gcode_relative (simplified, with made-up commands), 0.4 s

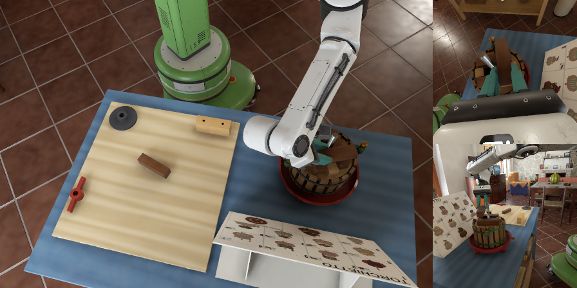R 856 -233 225, 37 62 -69, 85 -52 -1, 29. Base. Camera 999 -658 1014, -39 27 -88, 65 76 -5

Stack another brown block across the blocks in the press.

G91 G1 X0.4 Y1.3 Z0.2 A-0.3 B0.1 C0.5 S0.0
